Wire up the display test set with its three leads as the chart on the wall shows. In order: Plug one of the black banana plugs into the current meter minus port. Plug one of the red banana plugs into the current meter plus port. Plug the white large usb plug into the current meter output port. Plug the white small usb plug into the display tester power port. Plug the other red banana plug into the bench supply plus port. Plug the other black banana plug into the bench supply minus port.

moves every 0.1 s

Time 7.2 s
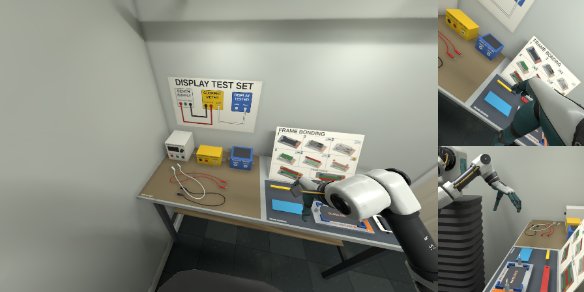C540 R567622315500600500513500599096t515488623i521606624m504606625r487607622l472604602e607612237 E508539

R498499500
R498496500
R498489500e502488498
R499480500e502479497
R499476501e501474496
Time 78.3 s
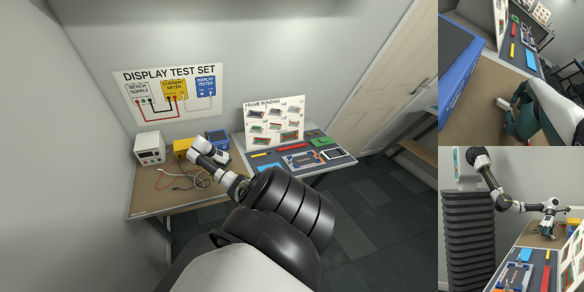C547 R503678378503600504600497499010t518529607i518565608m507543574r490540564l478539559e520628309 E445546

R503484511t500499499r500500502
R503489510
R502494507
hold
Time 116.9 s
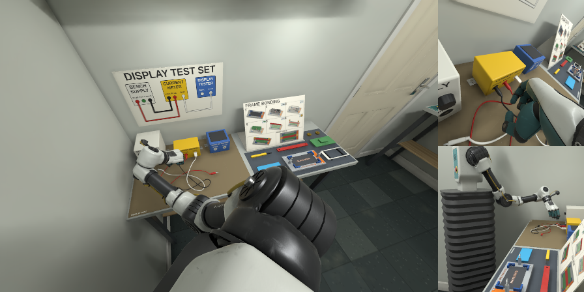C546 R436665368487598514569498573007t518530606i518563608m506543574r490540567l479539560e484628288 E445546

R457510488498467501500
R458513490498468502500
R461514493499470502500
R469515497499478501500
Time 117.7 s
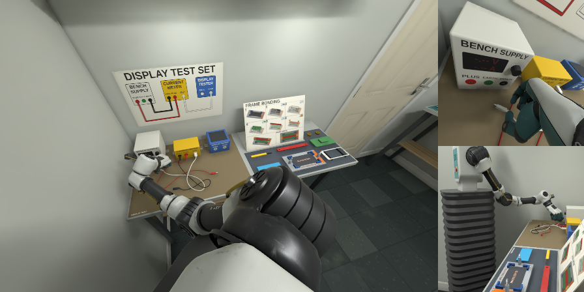C546 R417674365481598504527501596007t518530606i518563608m506543574r490540567l479539560e480627286 E445546

hold
hold
hold
R496508502
R493516504499500500500
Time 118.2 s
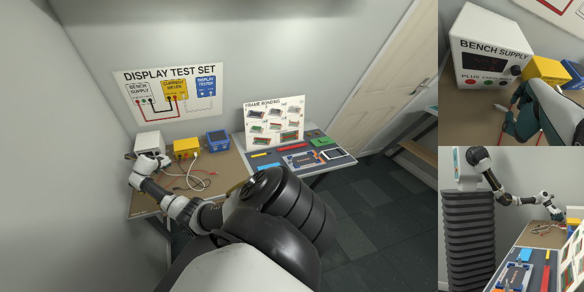C546 R416674366481598504528501596007t518530606i518563608m506543574r490540567l479539560e479627286 E445546

R493521504
R497518501
R499512499
hold
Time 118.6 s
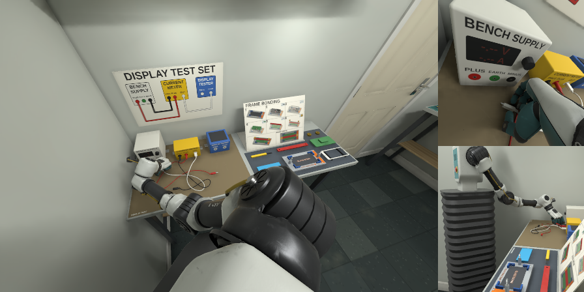C546 R415682367481598503527503596007t518530606i518563608m506543574r490540567l479539560e478625288 E445546

hold
hold
Rt500505500i500495500
hold
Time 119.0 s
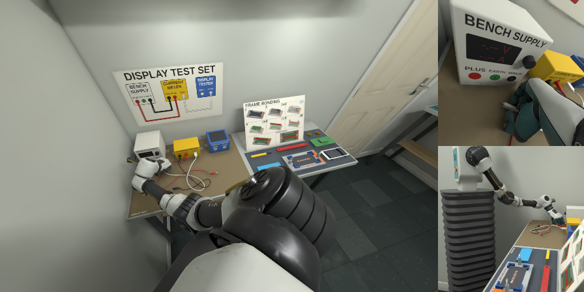C546 R415682367481598503528502596004t518533607i518560608m506543574r490540567l479539560e477625288 E445546

Ri501494500
Rt500502500i501494500
Ri501495500
Rt500497500i500499500
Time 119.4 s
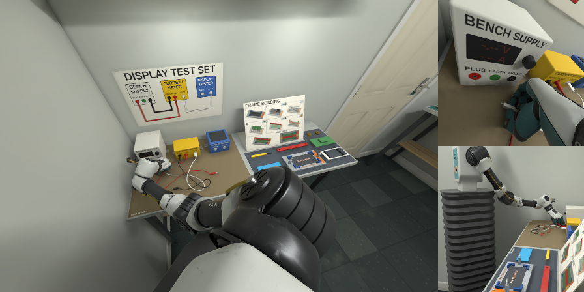C546 R415682367481598503528502596000t518535607i519555609m506543574r490540567l479539560e477625288 E445546

Rt500502497i500496497m500500499r500500498l500500499
Rt501508495i501492494m500500497r500500497l501500497
Rt501512494i502489493r500500497
Rt501510495m500500497r500500497l501501497
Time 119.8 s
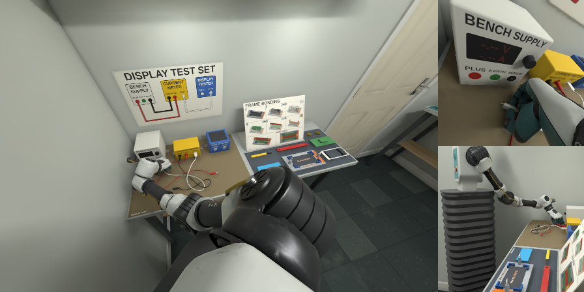C546 R415682367481598503528502596000t518536605i520554608m506543572r490540564l479539557e477625288 E445546

Rt501512495i502488493m500500497r500500497l501500497
Rm500500497r500500497l500500498
Rm500500497r500500497l500500498
Ri501488492m500500497r500500497l500500498
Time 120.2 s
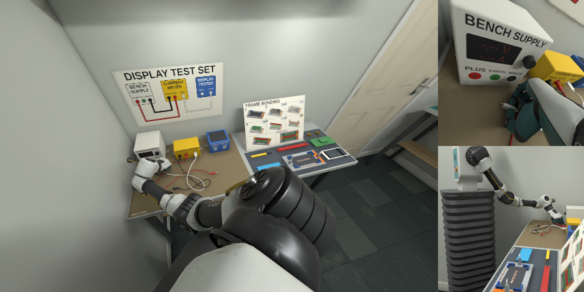C546 R415682367481598503528502596000t517536606i520553608m506543568r490540560l479539554e477625288 E445546

hold
R501496498t502512494m500500497r500501498l500501498
R502486496
R505475494501501500500
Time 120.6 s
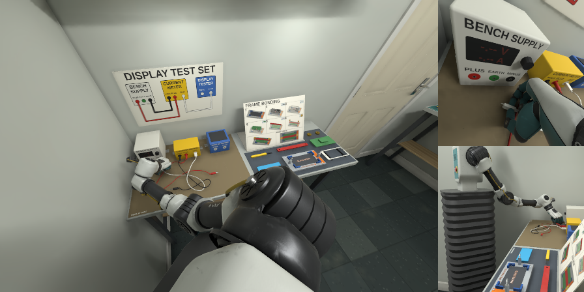C546 R415680366481598503528502596000t517536606i519554608m506543565r490541558l478540552e478625288 E445546

R515468494501507500500m500501498r500501499l500501499
R527470495500514499500
R536477497500520499500
R540485499501522499500m500501499r499501499l500501500
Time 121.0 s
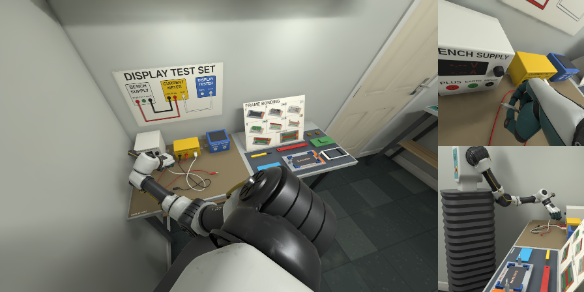C546 R425670365482598507544502590000t517536606i519554608m506544563r490542557l478541551e481628285 E445546

R542490500501523499500
R542491500501523499500
R544491500500523499500
R547493501500523499500
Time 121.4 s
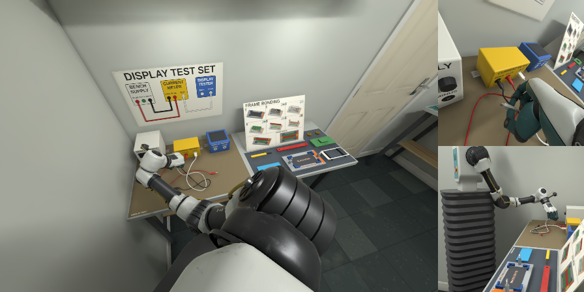C546 R441667366486598512568501573000t517536606i519554608m506545562r490542556l478542551e487631285 E445546

R550494502500522499500
R553496502500522499500
R555498502500520499500
R556501502500518499500
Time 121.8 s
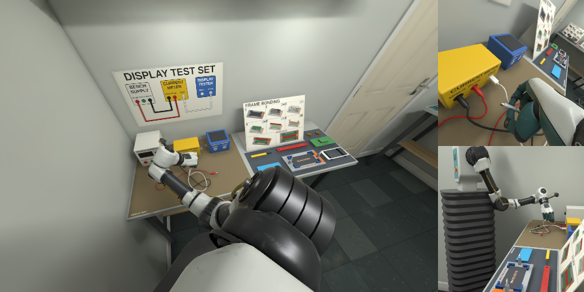C546 R460667367490598516585500552000t517536606i519554608m506545562r490542556l478542551e496634289 E445546

R556503503500516499500
R556503503500516500500
R555503503500515500500
R555503503500514500500
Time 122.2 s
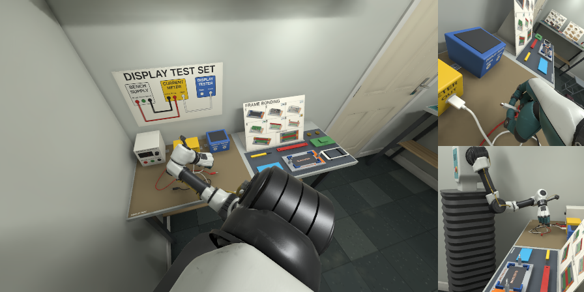C546 R481668369493598518594500534000t517536606i519554608m506545562r490542556l478542551e512635293 E445546

R555504503500513499500
R555505504500512499500
R554506504500511499500
R555506504500510500500
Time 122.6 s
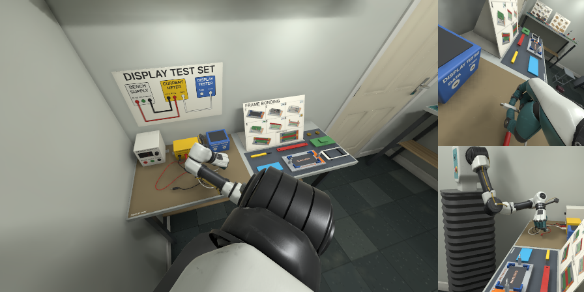C546 R502671371497598519598500519000t517536606i519554608m506545562r490542556l478542551e531633298 E445546

R554507503500509500500
R552507505500509500500
R542511510499511500500
R529513517499513500500
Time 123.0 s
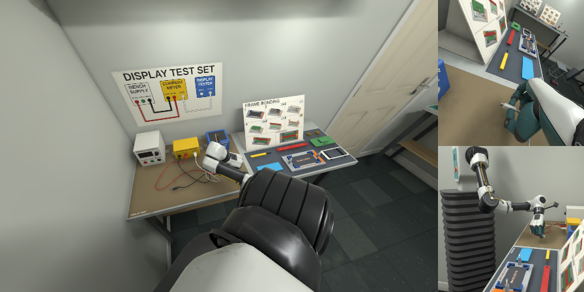C546 R520675374499598519600500506000t517536606i519554608m506545562r490542556l478542551e549624304 E445546

R502515522500512500500
R479514524500510500500
R469512520500506500500
R475509515500503499500
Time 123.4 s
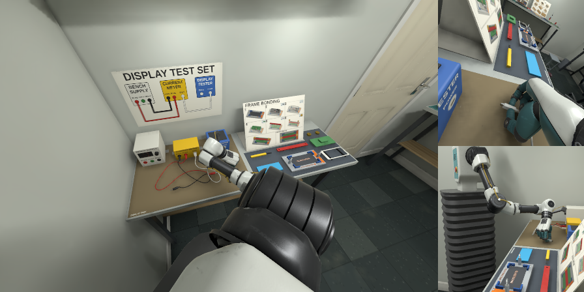C547 R515681382501598518600500494000t517536606i519554608m506545562r490542556l478542551e536627308 E445546

R487504508
hold
hold
hold
